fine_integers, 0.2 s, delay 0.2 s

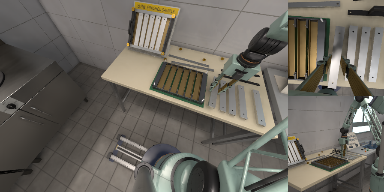R 602 -72 61, 1 0 -100, -7 -100 0, 39. Base. Camera 43 236 634, 47 20 -86, 39 -92 0
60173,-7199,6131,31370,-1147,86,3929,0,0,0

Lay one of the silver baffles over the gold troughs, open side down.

61319,-805,10855,31379,-582,16,2651,0,-10,1
